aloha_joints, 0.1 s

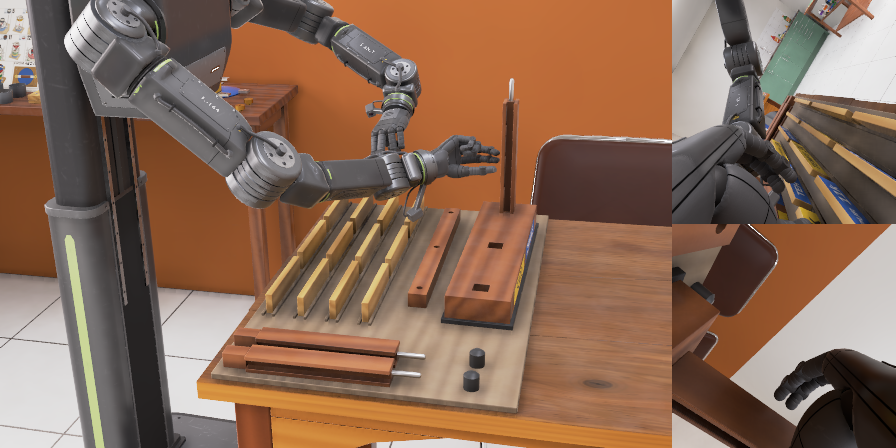R joints 47 -2 -83 61 -77 -31 41, 602 182 917, 100 6 2, -6 99 12, 44, tips 12 12 104, 20 68 105, 6 69 105, -8 34 54, -19 34 48. L joints 34 72 -59 106 -50 50 76, 400 216 884, 21 -35 -91, 19 93 -32, 30, tips 13 -18 104, 20 -60 105, 5 -61 105, -8 -34 56, -18 -33 50. Torso joints 751. Base. Camera 828 -1475 1479, -28 88 -38, 96 29 -3
[0.588, 1.251, -1.036, 1.855, -0.881, 0.867, 1.319, 0.37, 0.013, -0.018, 0.104, 0.020, -0.060, 0.105, 0.005, -0.061, 0.105, -0.008, -0.034, 0.056, -0.018, -0.033, 0.050, 0.814, -0.031, -1.445, 1.072, -1.340, -0.542, 0.717, 0.55, 0.012, 0.012, 0.104, 0.020, 0.068, 0.105, 0.006, 0.069, 0.105, -0.008, 0.034, 0.054, -0.019, 0.034, 0.048, 0.751, 0.000, 0.000, 0.000]

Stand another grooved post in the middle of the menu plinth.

[0.705, 1.159, -1.071, 1.799, -1.030, 1.054, 1.330, 0.37, 0.012, -0.018, 0.104, 0.020, -0.061, 0.105, 0.005, -0.061, 0.105, -0.008, -0.034, 0.056, -0.018, -0.034, 0.050, 0.789, 0.182, -1.438, 1.462, -0.907, -0.569, 0.336, 0.53, 0.012, 0.011, 0.104, 0.020, 0.067, 0.105, 0.006, 0.067, 0.105, -0.008, 0.034, 0.055, -0.018, 0.033, 0.050, 0.752, 0.000, 0.000, -0.001]
